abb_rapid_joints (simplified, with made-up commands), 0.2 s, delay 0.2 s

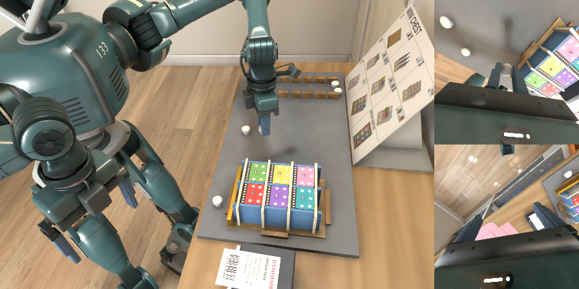R joints 111 52 -90 118 -70 99 -112, 373 -195 257, 0 0 -100, 0 100 0, 110. L joints 114 61 -117 120 -84 79 102, 391 262 134, 1 0 -100, 73 -69 0, 23. Torso joints 363. Base. Camera 749 -303 706, -50 54 -68, 79 60 -11
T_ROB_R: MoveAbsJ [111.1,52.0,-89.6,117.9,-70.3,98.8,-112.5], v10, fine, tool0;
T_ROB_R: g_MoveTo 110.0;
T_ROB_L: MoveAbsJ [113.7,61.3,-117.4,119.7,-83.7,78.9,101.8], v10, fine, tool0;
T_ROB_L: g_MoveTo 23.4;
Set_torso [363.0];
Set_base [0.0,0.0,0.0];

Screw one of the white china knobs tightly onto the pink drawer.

T_ROB_R: MoveAbsJ [111.2,52.0,-89.5,117.8,-70.2,98.9,-112.5], v10, fine, tool0;
T_ROB_L: MoveAbsJ [111.0,49.3,-115.9,104.3,-79.1,77.2,131.4], v400, fine, tool0;
T_ROB_L: g_MoveTo 13.5;
Set_base [0.0,0.1,0.0];
